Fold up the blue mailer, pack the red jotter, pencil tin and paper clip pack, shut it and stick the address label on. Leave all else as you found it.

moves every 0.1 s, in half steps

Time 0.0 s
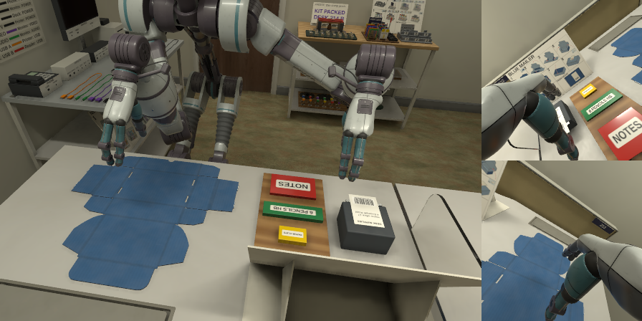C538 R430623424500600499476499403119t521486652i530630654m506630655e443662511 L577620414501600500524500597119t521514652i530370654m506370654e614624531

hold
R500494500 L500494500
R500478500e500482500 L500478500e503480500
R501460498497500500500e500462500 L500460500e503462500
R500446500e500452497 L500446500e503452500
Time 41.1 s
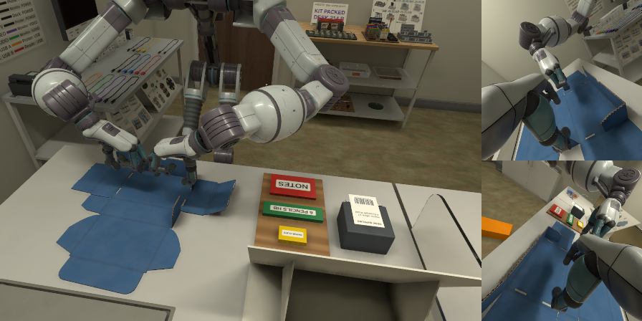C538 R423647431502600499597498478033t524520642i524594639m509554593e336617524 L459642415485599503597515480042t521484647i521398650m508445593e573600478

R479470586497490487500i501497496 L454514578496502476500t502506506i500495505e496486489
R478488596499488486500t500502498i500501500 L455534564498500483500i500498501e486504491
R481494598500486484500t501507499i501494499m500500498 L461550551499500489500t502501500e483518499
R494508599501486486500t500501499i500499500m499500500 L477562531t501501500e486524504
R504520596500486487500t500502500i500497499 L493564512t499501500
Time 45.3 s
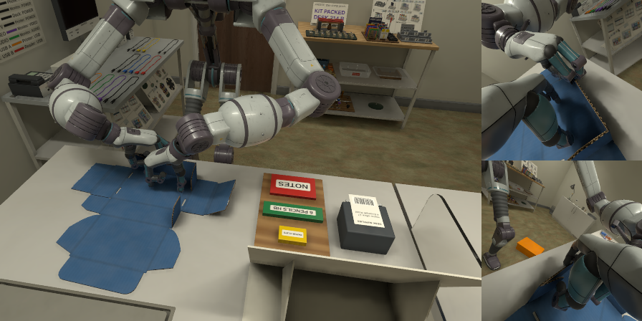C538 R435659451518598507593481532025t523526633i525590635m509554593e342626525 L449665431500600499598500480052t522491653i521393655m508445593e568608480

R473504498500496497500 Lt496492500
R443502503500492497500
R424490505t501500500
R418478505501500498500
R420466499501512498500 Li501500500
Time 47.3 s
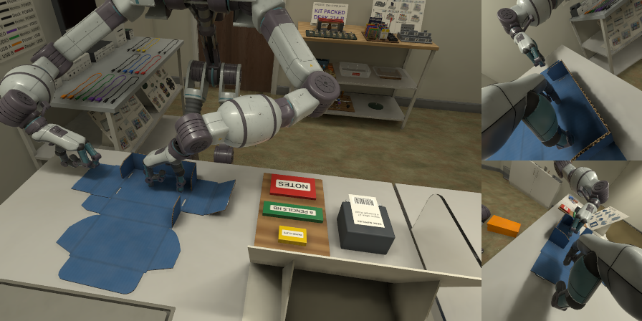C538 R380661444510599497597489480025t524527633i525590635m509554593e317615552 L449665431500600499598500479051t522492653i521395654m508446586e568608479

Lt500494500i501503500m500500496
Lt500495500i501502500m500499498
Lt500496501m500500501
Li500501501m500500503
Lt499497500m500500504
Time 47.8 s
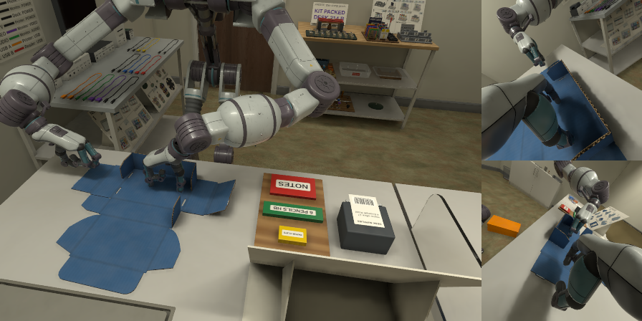C538 R380661444510599497597489480025t524527633i525590635m509554593e317615552 L449665431500600499598500479051t522492653i521395654m508446585e568608479

R501506496 Li500500501m500500504
hold
Lm500500502
Lt500498501m500500502
hold
R501516496
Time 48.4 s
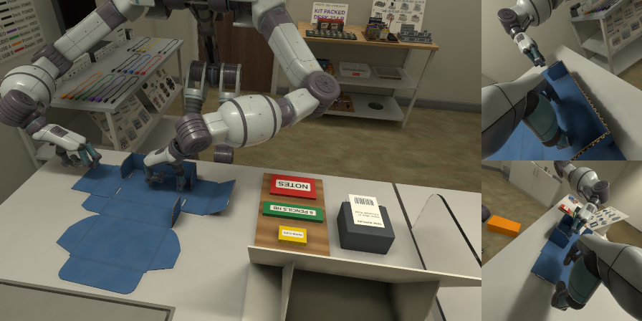C538 R380662444510599497597489480025t524527633i525590635m509554593e317615552 L449665431500600499598500479051t522492653i521395654m508446590e568608479

R505536497 Lm500500501
R508550496
R507548495
R508536494
R514520493e504502495
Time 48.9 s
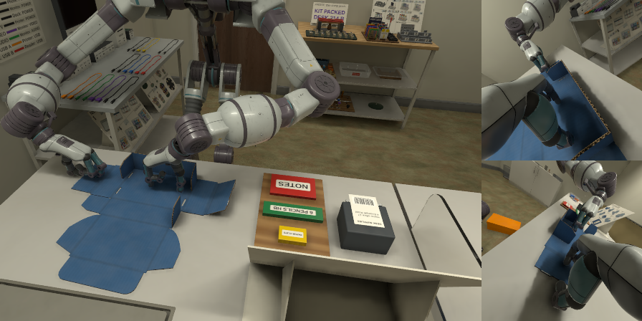C538 R382671444510599497597489480025t524527632i525590635m509554593e320619552 L449665431500600499598500479051t522492653i521395654m508446591e568608479

R519510492t500499501
R520508491 Lm500500501
R519508492501502496500
R514504493500500490500
R508500496497500482500
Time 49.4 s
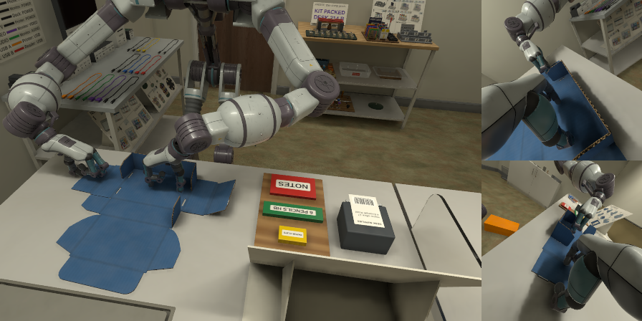C538 R385670443513599497597486480029t525523635i525590635m509554593e320619552 L448665431500600499598500479052t522493653i521396654m508446591e568608479

R505496497494500472500t499503499
R503492497494500464500t499505498
R503486497493500458500
R504480495492500460500t499506497
R509474495492500465500t499507497
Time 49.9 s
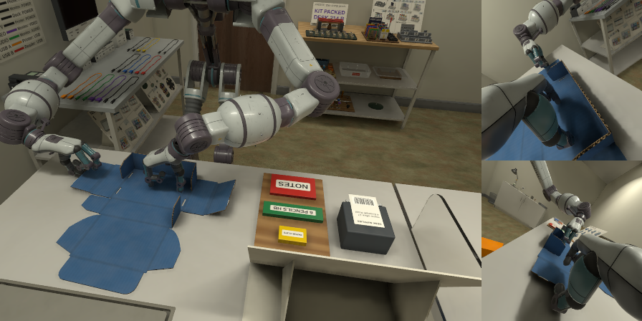C538 R384664443544589490587455481029t524523635i525590635m509554593e322624558 L448665431500600499598500479052t522493653i521396654m508446591e568608479

R516470493494498472500t499508497
R523472491496498476500t500507497
R536470488498498483500t500506498e509510495
R550464484
R562460481502500501500
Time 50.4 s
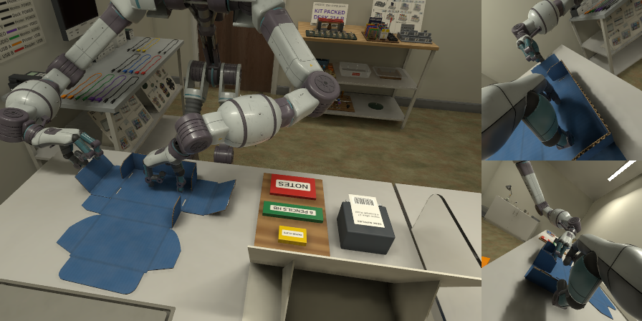C538 R392653441555582488581443483022t524529630i525590635m509554593e324627558 L449665431500600499598500479052t522493653i521395654m508446591e568608479

R573458480502500507500t500501502
R579460480502500507500t500500502
R580464478502500507500t501499502
R579478480502500507500t501498502e515496460
R573488480t500497501e518500466
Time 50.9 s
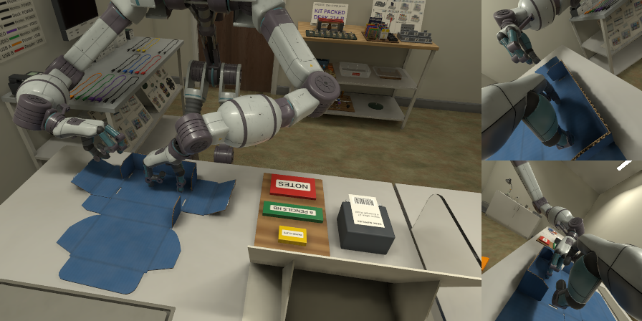C538 R413644437549587490585450482023t524529633i525590635m509554593e327626548 L449665431500600499598500479051t522492653i521395654m508446591e568608479

R540498486
R480502499t500498500
R427504510
R399508516
R396508513502500501500
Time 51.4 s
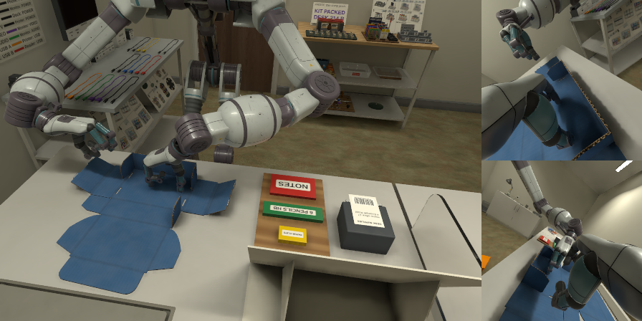C538 R401643440549586489585450482025t524526633i525590635m509554593e324624551 L449665431500600499598500479052t522493653i521395654m508446591e568608479

R397500503502500507500e464466522
R417492478504498517500e480468483
R452488432509498533500e522484423
R490498401511500543500e552494383
R515524393511500543500e558486379
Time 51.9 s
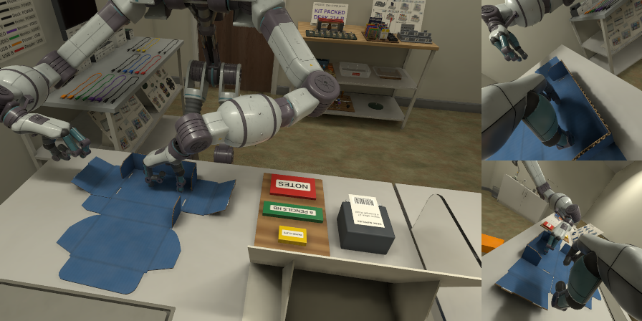C538 R386642427527596494594472480025t524526633i525590635m509554593e325619541 L449665431500600499598500479052t522493653i521395654m508446591e568608480

R527556408509500536500
R531574427504500527500
R532582451502500517500
R529578474
R520562491499502504500
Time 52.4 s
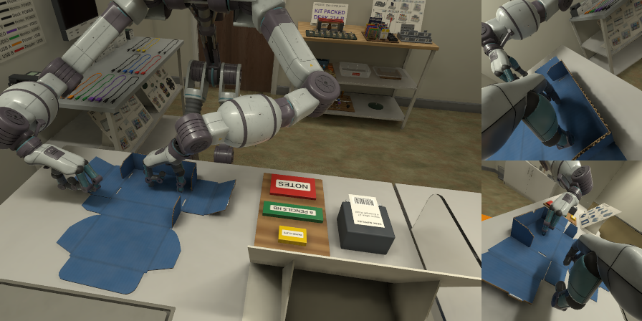C538 R392660414511599498597489480025t524526633i525590635m509554593e338620524 L449665431500600499598500479051t522492653i521395654m508446591e568608479

R510536498
R505514497
hold
hold
R499506494
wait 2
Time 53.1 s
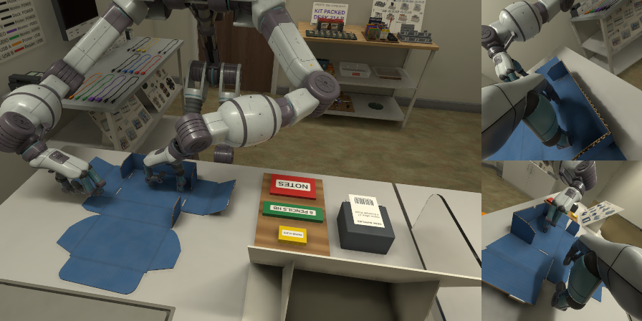C538 R393663414510599497597489479025t524526633i525590635m509554593e339621525 L449665431500600499598500479052t522492653i521395654m508446591e568608479

R501474496
R501440496
R498412496
R495406503e474464491
R483418530
